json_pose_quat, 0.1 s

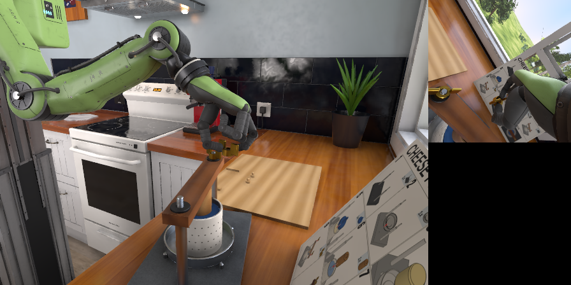R 634 -296 220, 4 -28 -96, 100 0 5, 8, tips 18 30 106, 18 62 109, 6 45 63, -10 42 56. Base. Camera 651 -728 373, -9 95 -29, 99 10 1
{"arm": {"position": [0.634, -0.296, 0.220], "rotation": [0.114, 0.703, 0.697, -0.083], "gripper": 0.008, "thumb": [0.018, 0.030, 0.106], "index": [0.018, 0.062, 0.109], "middle": [0.006, 0.045, 0.063], "ring": [-0.010, 0.042, 0.056]}, "base": [0.000, 0.000, 0.000]}

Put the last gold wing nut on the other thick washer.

{"arm": {"position": [0.634, -0.295, 0.221], "rotation": [0.113, 0.703, 0.698, -0.081], "gripper": 0.000, "thumb": [0.018, 0.033, 0.104], "index": [0.019, 0.055, 0.106], "ring": [-0.010, 0.043, 0.056]}, "base": [-0.001, 0.000, -0.095]}
